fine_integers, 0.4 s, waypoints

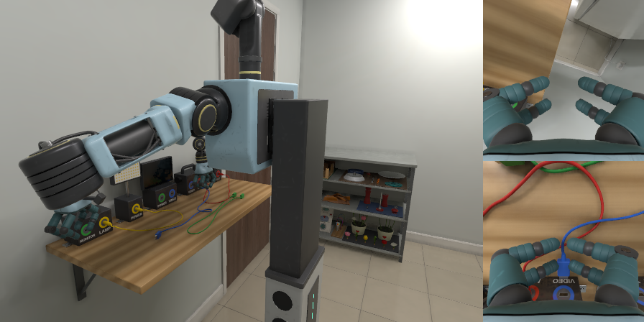R 446 -296 36, -12 -1 -99, -3 100 0, 8, tips 19 -12 109, 19 12 109, -19 14 110, -19 -14 110. L 383 347 101, -1 0 -100, -36 93 1, 34, tips 19 25 109, 19 -25 110, -19 -25 110, -19 25 110. Base. Camera -348 733 472, 49 -84 -22, -86 -51 0
44550,-29580,3574,510,-30195,81,768,1865,-1194,10912,1857,1194,10886,-1857,1415,10996,-1857,-1415,10999,38324,34733,10126,5669,-30835,-68,3396,1854,2520,10948,1857,-2496,10983,-1857,-2475,10972,-1857,2521,10951,0,0,0

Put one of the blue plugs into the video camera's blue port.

47861,-29437,3523,509,-30592,-33,753,1866,-1257,10927,1857,1178,10884,-1857,-786,9097,-1857,692,9098,38299,34728,10132,5667,-30833,-54,3415,1854,2590,10952,1857,-2489,10993,-1857,-2472,10982,-1857,2522,10962,2,6,0
